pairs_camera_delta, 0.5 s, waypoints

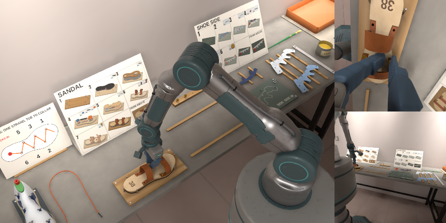R -68 204 1555, -2 63 78, -54 -66 52, 14. Base. Camera 1354, 0 -66 -75

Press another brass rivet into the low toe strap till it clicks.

position x=+0 y=+7 z=+9 rotation rx=-0.1 ry=+0.0 rz=+0.0 | base forward=+0 left=+0 turn_left=+0.0
